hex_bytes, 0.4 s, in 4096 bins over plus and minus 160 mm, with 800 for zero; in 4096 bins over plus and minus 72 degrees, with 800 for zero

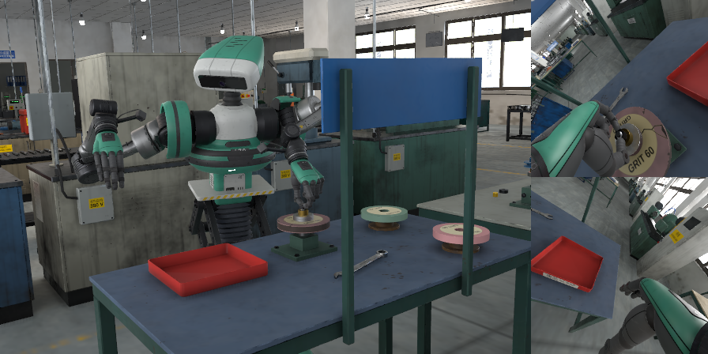R -413 243 1433, 1 100 0, 32 0 -95, 96, tips 15 -12 123, 21 106 124, 4 106 125, -13 107 122, -28 104 102. L 96 348 1471, -1 100 0, -44 -1 90, 6, tips 17 -32 106, 18 -61 109, 7 -45 63, -10 -43 56, -22 -41 51. Base. Camera 475, -1 17 99, 100 4 0

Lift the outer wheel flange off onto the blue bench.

8008008008008008000008008008008008008008008008008008008008008008007F28187FF807802295FFF800800800800800800800800800800800800800800800800800800
